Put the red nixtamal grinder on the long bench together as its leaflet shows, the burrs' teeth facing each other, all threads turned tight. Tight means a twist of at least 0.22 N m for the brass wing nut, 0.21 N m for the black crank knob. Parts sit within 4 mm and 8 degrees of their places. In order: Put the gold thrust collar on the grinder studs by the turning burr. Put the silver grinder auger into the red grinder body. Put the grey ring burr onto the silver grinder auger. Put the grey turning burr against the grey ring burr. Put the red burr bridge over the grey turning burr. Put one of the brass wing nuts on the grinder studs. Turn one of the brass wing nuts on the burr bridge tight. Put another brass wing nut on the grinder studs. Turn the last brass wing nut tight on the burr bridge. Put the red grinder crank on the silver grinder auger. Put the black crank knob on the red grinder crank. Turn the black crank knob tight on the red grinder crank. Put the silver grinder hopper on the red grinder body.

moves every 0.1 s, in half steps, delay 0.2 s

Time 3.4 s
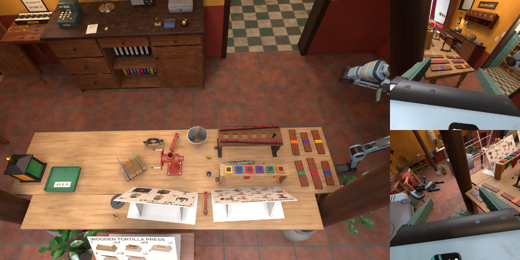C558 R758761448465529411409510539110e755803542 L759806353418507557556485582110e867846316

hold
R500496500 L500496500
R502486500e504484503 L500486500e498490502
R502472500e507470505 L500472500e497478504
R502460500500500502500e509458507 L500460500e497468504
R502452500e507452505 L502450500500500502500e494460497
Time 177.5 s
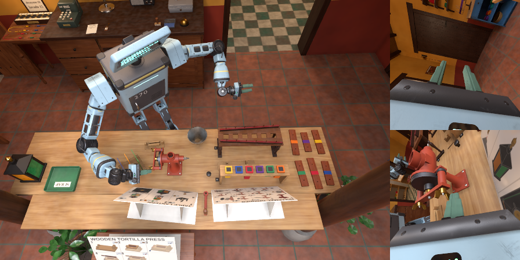C558 R419826377573558536500553415000e323800410 L588816531599498513502600501041e525770584

R500502512
R500502512
R500500512
R500498512
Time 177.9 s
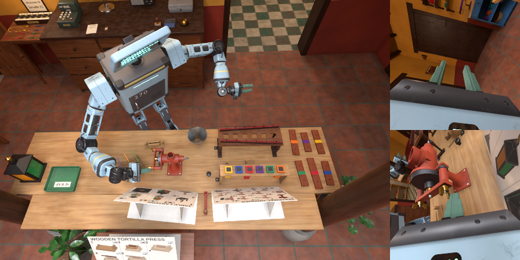C558 R420827380573558536500553415000e322800411 L588816531599498513502600501041e525770584

R500496514
R500496514
R500496514
R500494514
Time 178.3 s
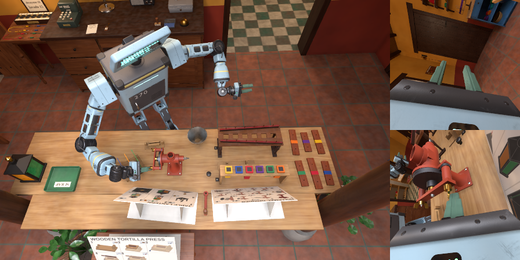C558 R420826382573558536500553415000e320800411 L588816531599498513502600501041e525770584

R500492512
R501490508
R501490508
R501490506
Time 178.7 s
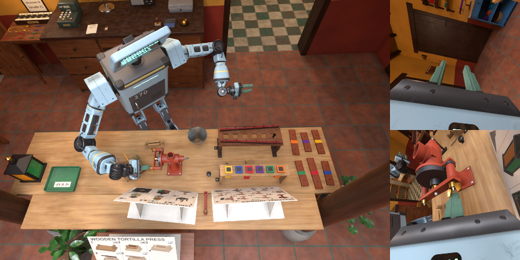C558 R419825384573558536500553415000e319800412 L588816531599498513502600501041e525770584

R501490504
R501488504
R502486502
R502488502
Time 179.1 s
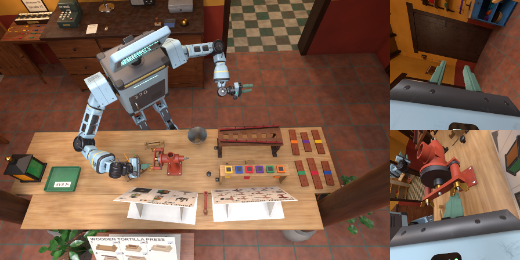C558 R419823386573558537500553415000e318799412 L588816531599498513502600501041e525770584

R502486500
R500486498
R503488496
R503488496
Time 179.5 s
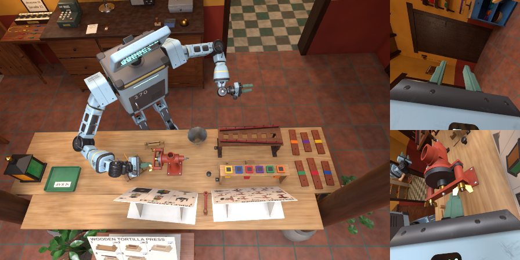C558 R419821386573558537500553415000e318799411 L588816531599498513502600501041e525770584

R505486495
R505486495
R505486495
R505488493
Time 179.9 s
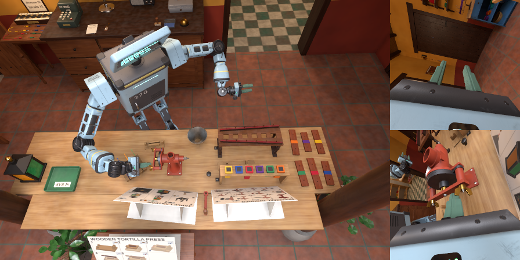C558 R420819385573558537500553416000e318798411 L588816531599498513502600501041e525770584

R505494491
R504494488
R501496490
R502496488
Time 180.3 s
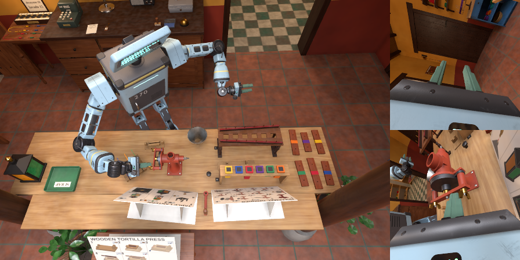C558 R421816384573558537500553415000e320797409 L588816531599498513502600501041e525770584

R502498488
R500498488
R500500488
R500500488
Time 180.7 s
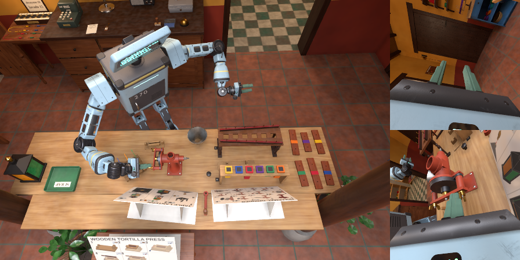C558 R421815382573558537500553415000e321797408 L588816531599498513502600501041e525771584

R500502488
R500502486
R500502484
R499504482
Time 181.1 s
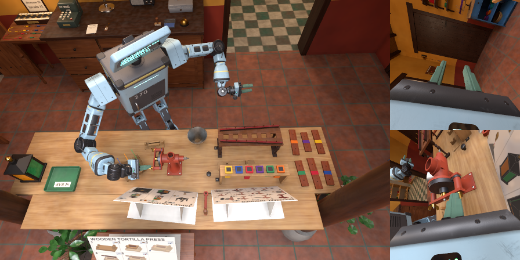C558 R421816380573558537501554416000e322797408 L588816531599498513502600501041e525771584

R499506482
R501508482
R501508482
R501510480
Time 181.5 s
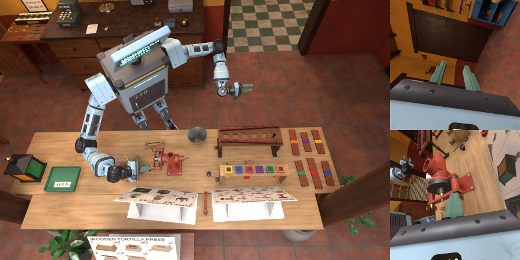C558 R421816378573557538501554416000e324797407 L588816531599498513502600501041e525770584

R501514478
R501502496500500500500
hold
hold
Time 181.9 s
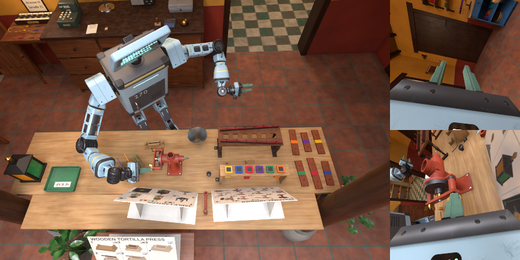C558 R421818376573557537501554416000e325797407 L588816531599498513502600501041e525771584

hold
hold
hold
hold
